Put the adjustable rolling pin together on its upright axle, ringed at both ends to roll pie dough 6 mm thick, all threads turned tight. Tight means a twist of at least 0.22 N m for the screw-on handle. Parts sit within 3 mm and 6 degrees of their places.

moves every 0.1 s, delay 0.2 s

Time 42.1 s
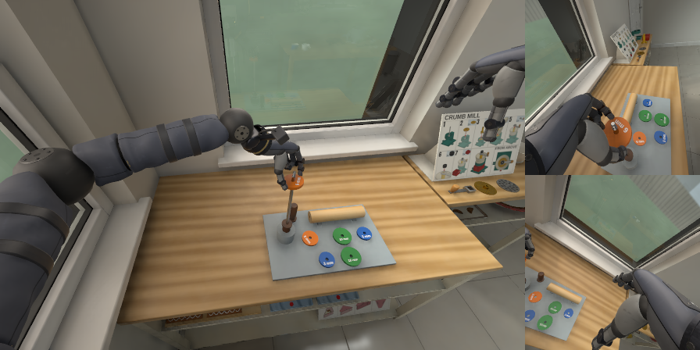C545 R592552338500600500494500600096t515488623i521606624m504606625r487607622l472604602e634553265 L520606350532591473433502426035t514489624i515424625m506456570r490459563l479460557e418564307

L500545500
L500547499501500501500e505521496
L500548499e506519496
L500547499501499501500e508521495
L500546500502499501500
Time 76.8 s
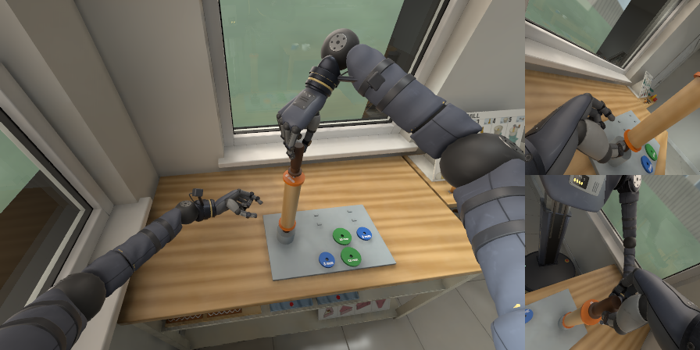C545 R520582349500600500423500436012t515527624i515564625m507545562r490542556l478542551e586559313 L496649356593525472471500404027t515483624i515426625m506456574r490460566l478461559e414615277

L531519490t500504501i499493501m500500501r500500501
L528513491m500500501l500500501
R500501500 L523509492e513504500
L519507493
L514505496i500499500
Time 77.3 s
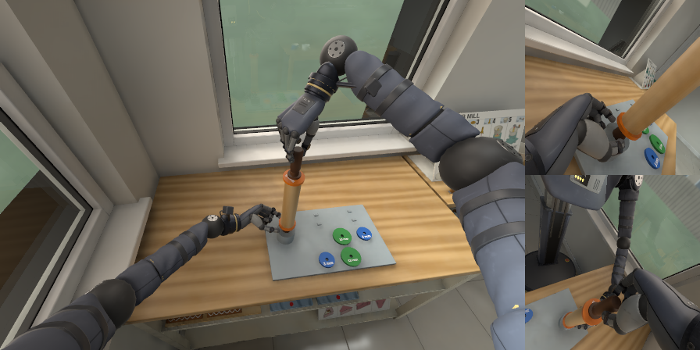C545 R520584349500600500423500436012t515527624i515564625m507545562r490542556l478542551e586560313 L514662351591532473471501404022t515480624i515428625m506457574r490460566l479461560e426621277

L510504497
L505502499
hold
hold
Re502493500
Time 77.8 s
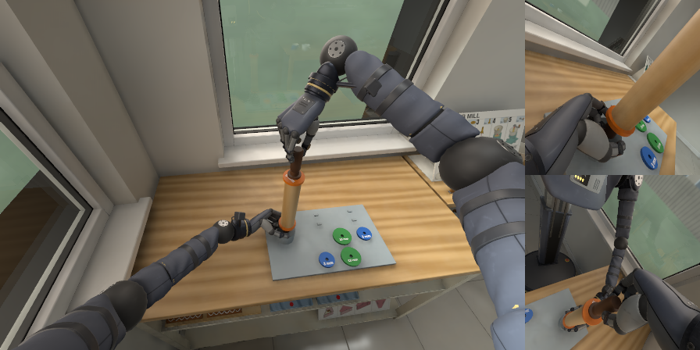C545 R520584349500600500423500436012t515527624i515564625m507545562r490542556l478542551e586560313 L521665349591532473471501404025t515481625i515426626m506456574r490460566l479461560e431622277

Re505485499
Re506478498 Le500500500
Re506475497
Re504474497
Re502475497
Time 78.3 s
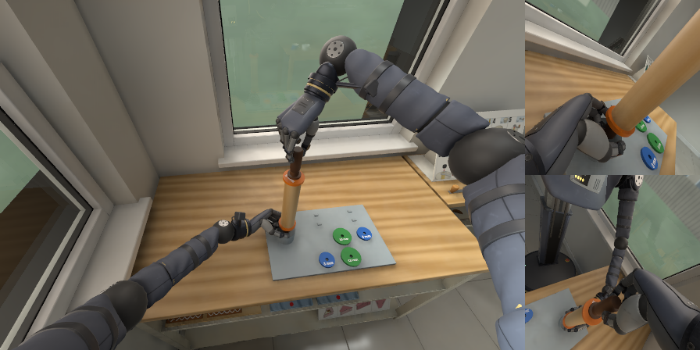C545 R520584349500600500423500436012t515527624i515564625m507545562r490542556l478542551e588554313 L521665349591532473471501404025t515481625i515426626m506456574r490460566l479461560e431622277

Re501477497
Re500476496
Re498475496
Re496476496 Lr499501500
Re494477496
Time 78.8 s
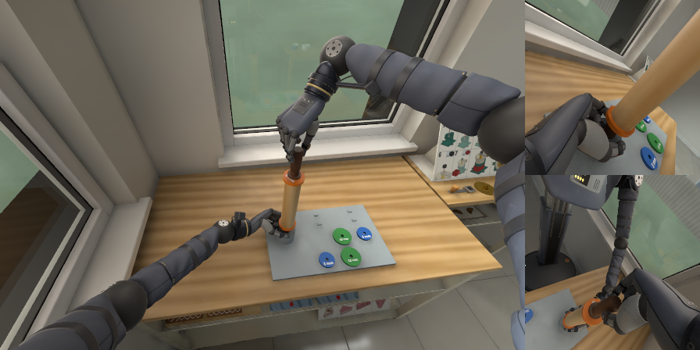C545 R520584349500600500423500436012t515527624i515564625m507545562r490542556l478542551e589541311 L521665349591532473471501404025t515481625i515426626m506456574r490460566l479461560e431622277

Re492477496
Re491478496
hold
hold
hold
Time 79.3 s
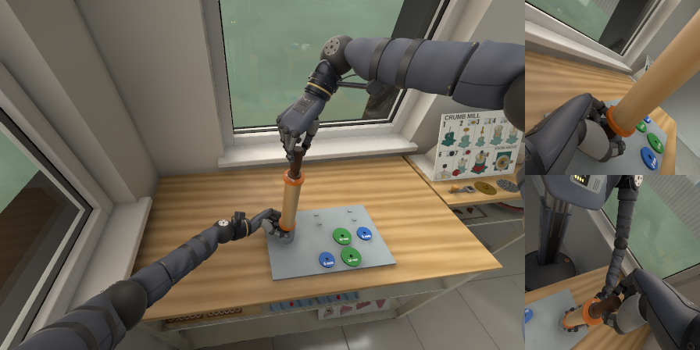C545 R521584349500600500423500436012t515527624i515564625m507545562r490542556l478542551e586527308 L521665349591532473471501404025t515481625i515426626m506456574r489460566l479461560e431622277

Lt500495500i500505500r501499500
Rt502518495i503483494 Lt500494500
Rt502517496i503483495e502504501 Li500506500
R500501500500499500500t502516496i503484495 Lt500495500i500506500
Re503507501 Lt500496500i500506500
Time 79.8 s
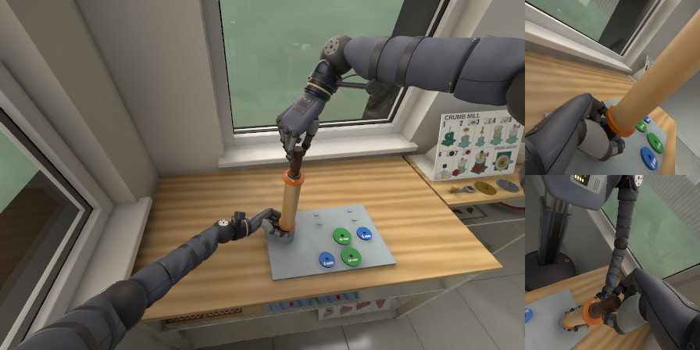C545 R520584349500600500423500436012t515527624i515564625m507545562r490542556l478542551e585527308 L521664349591532473471501404020t515477625i515429626m506457574r490460566l479461560e431622277

R500501500500500500500 Lt500495500i500506500
Re503507501 Lt500495500i500501500
R500501500500501500500i502485495 Lt500495500
R500501500500508500500e511511499 Lt500495500
R500501500500517500500t501515496e519513496 Lt500495499i501509498
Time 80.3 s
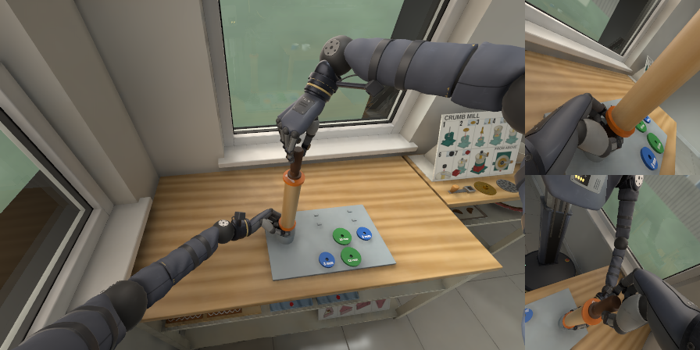C545 R520584349500600500424500435012t516527624i516564625m507545562r490542556l478542551e587530309 L521665349591532473471501404010t516471625i515435626m506457574r490460566l479461560e431622277

R501501500500527500500e526509490 Lt500490497i502515496m500500497r500500497l500500498
R501501500500536500500 Lt500485495i502519494l501500497
R501501500500543500500e529488478 Lt500490496i501512496m500500497r500500497
R500501500500546500500 L500500499t500489496i502512496m500500497r500500497l501499497
R500501499500546500500t504515496e517472475 Lt500487496i502513496m500500497
